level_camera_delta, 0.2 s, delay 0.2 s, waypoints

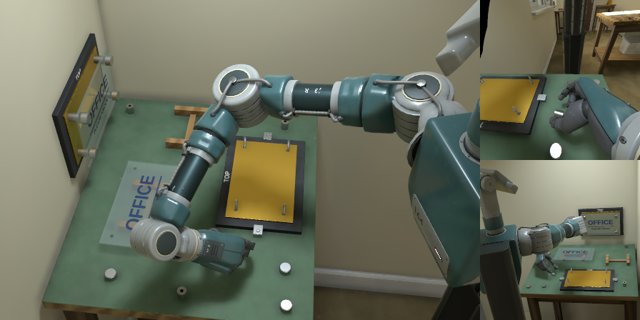R 1 1023 722, 20 77 61, 95 0 -31, 26, tips 15 18 124, 15 75 125, 6 44 74, -10 40 66, -21 39 60. Base. Camera 1919, 1 73 68, 100 -1 0

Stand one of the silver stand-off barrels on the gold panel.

R501502504461507491501t500500500i500500500m500500500r500500499l500500499 B499501500
